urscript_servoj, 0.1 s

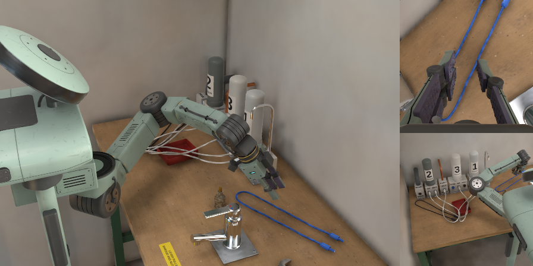R joints -46 106 68 118 -87 -84 -35, 721 -151 128, 52 -15 -84, -60 -77 -23, 30. Torso joints 581. Base. Camera 114 -1052 949, 33 80 -51, 93 -38 1
servoj([-0.8032, 1.8578, 1.1884, 2.0594, -1.5137, -1.4659, -0.6113])
rq_move(191)
set_torso([0.581])
set_base([0.000, 0.000, 0.0000])

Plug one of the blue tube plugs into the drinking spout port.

servoj([-0.6853, 1.8504, 1.2784, 1.9308, -1.4649, -1.4089, -0.5016])
